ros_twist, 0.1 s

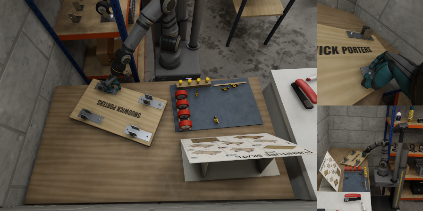R 326 -319 29, 26 8 -96, 30 -95 0, 10, tips 15 23 91, 15 53 92, 5 37 57. Base. Camera 842 -33 890, -44 -4 -90, 1 100 -5

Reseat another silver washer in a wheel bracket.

twist: {linear: {x: 0.012, y: 0.026, z: 0.131}, angular: {x: 0.00, y: 0.00, z: 0.00}}
gripper: {position: 0.016}
thumb: {thumb_x: 0.000, thumb_y: 0.000, thumb_z: 0.000}
index: {index_x: 0.000, index_y: 0.000, index_z: 0.000}
middle: {middle_x: 0.000, middle_y: -0.001, middle_z: 0.016}
cmd_vel: {linear: {x: 0.000, y: 0.000}, angular: {z: 0.00}}
